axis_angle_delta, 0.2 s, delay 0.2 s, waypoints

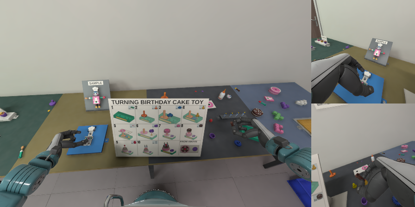R 401 -335 163, 44 70 -57, 85 -53 0, 0, tips 18 35 106, 19 56 107, 6 44 69. L 380 350 102, 57 -47 -67, -64 -77 -1, 33, tips 15 -13 125, 15 -80 126, 6 -44 74. Base. Head 0 48. Camera 140 -1 604, 67 0 -74, 0 -100 0

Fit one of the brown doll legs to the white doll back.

right position: 0.0 0.1 0.0; rotation: -0.46 0.81 -0.36 0.7; thumb: 0.0 0.2 0.0; index: 0.0 -0.2 -0.1; middle: 0.0 0.0 0.1
left position: 0.0 0.1 0.0; rotation: -0.80 -0.40 -0.45 0.1; gripper: 3.4; thumb: 0.0 0.0 0.0; index: 0.0 0.0 0.0; middle: 0.0 0.0 0.0
base: -0.7 4.2 -1.9
head: 0.1 0.0
